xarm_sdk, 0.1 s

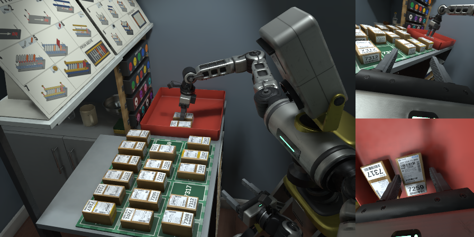R 278 -581 41, 16 -7 -98, -41 -91 0, 66. L 244 -36 78, 33 -94 0, -94 -33 0, 76. Base. Camera 546 568 783, -17 -82 -54, -97 23 -5
right.set_servo_cartesian([277.8, -580.6, 41.2, -179.7, -10.0, -24.0])
right.set_gripper_position(513)
left.set_servo_cartesian([243.7, -36.4, 78.5, 108.2, -89.9, 1.2])
left.set_gripper_position(586)
base.move(0.0, 0.0, 0.0)

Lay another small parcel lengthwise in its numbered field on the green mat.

right.set_servo_cartesian([277.6, -580.7, 25.0, -179.8, -10.0, -24.0])
left.set_servo_cartesian([243.5, -36.5, 78.7, 91.6, -89.9, 17.7])
